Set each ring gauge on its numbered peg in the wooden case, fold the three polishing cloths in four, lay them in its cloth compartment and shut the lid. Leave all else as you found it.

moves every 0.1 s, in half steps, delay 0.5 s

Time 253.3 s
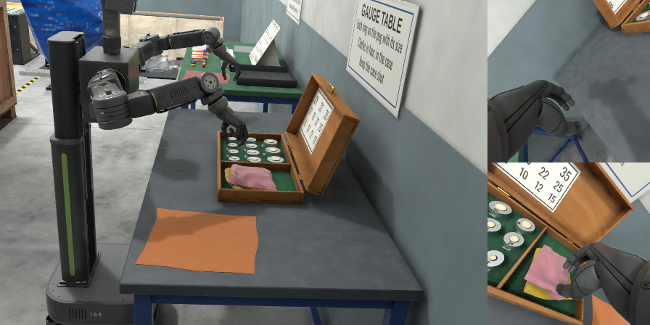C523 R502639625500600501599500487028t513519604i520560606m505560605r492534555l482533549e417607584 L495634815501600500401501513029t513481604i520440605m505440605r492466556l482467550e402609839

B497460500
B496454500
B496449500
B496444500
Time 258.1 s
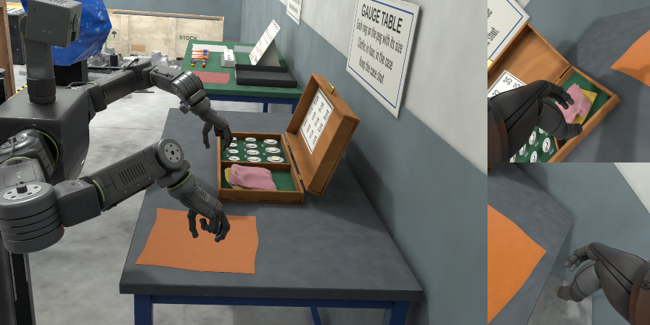C523 R489643490500600500600500493036t513515604i520564606m505564605r492534555l482533549e420604431 L488639609500600501400500508036t513485604i520437605m505436605r492466556l482467550e421602673

R490548523 L494542403500498500500e562480408
R492550519 L493562417e561510419
R494550515 L493582437e555532434
R493546513 L491588453e546544448
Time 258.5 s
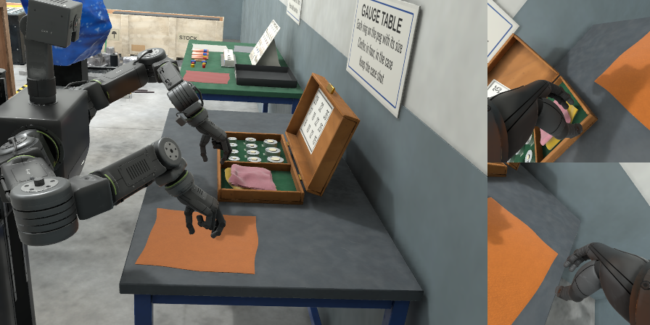C523 R486647499500600500600500495036t513515604i520564606m505564605r492534555l482533549e425602434 L488641589500600500400500506036t513485604i520437605m505436605r492466556l482467550e434589660

R493538511 L494574469e534542466
R493526508 L494554482e523532477
R497512505 L495528491
hold
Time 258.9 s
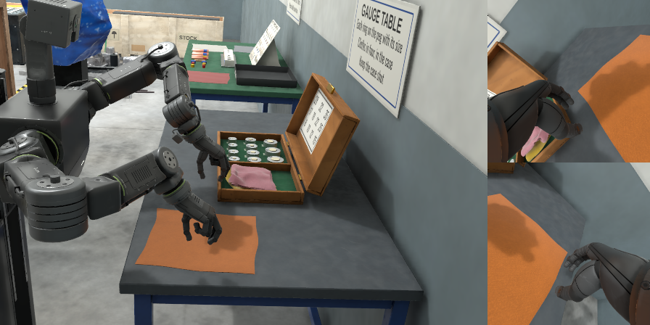C523 R485655503499600500600501495036t513515604i520564606m505564605r492534555l482533549e429603436 L487648571500600501400499504036t513485604i520437605m505436605r492466556l482467550e445584643

hold
hold
hold
hold
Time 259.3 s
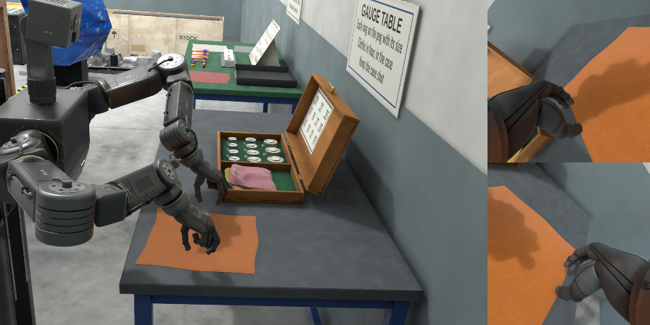C523 R484662505500600500600500495036t513515604i520564606m505564605r492534555l482533549e432605437 L487662564500600501400500504036t513485604i520437605m505436605r492466556l482467550e452590635

L498498504
R498498504
hold
L497500502
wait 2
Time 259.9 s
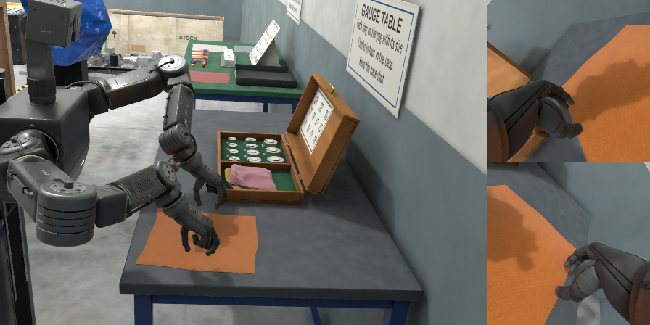C523 R484663506500600500600500495036t513515604i520564606m505564605r492534555l482533549e432605437 L487663563500600501400500505036t513485604i520437605m505436605r492466556l482467550e453591635

R497502500 L498502501
R497508500 L498508501
R498518501 L498518501
R497526502 L498526501
R497530502 L498530501
